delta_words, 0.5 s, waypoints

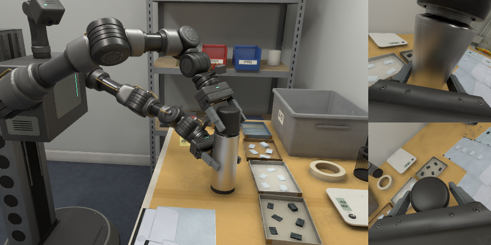R 142 298 800, 51 71 -49, -70 0 -72, 93. L 137 427 798, 56 21 -81, -82 0 -57, 74. Camera 1275, 1 35 94, 100 -2 0

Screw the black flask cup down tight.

R right 3 down 1 away 10 ccw 54 L right 1 near 1 tipaway 0 close 17
